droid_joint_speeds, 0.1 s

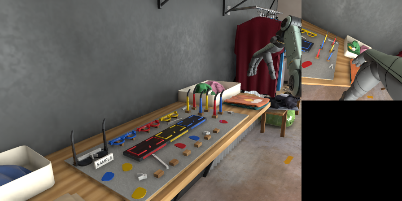R joints 43 18 115 25 -103 -30, 523 -284 240, 0 0 -100, 100 -2 0, 115, tips 19 -13 148, 27 125 149, 5 126 150, -16 126 145. Torso joints 743. Base. Camera -255 705 436, 88 -41 -26, -43 -90 -5

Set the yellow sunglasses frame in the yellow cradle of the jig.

[-0.44, -0.19, 0.02, -0.35, 0.32, 0.38, 0.00, 0.000, 0.000, 0.000, 0.000, 0.000, 0.000, 0.000, 0.000, 0.000, 0.000, 0.000, 0.000, 0.000, 0.000, 0.000, 0.00]
